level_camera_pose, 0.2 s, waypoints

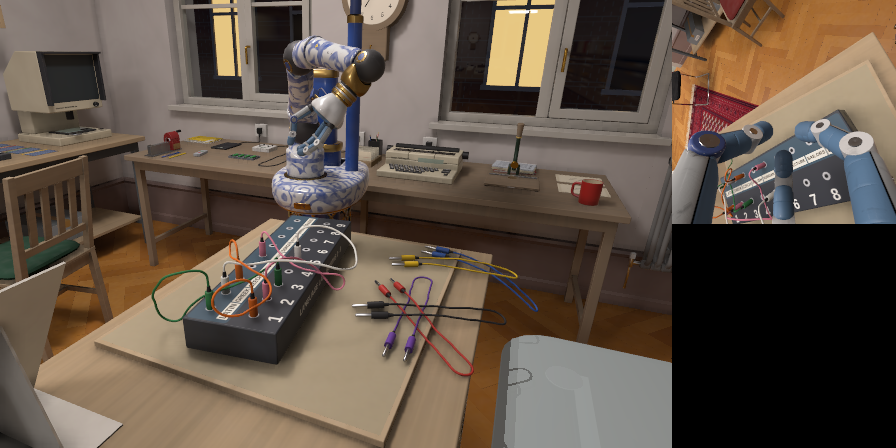R -89 218 1084, -67 74 -8, 74 67 8, 25, tips 0 -20 147, 17 10 147, -18 10 147. Base. Camera 478, 0 36 93, 100 -1 0
R478554521433574492574567508025t500500500i500500500m500500500 B500500500

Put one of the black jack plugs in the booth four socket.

R478555521433574492574567508024 B499522471
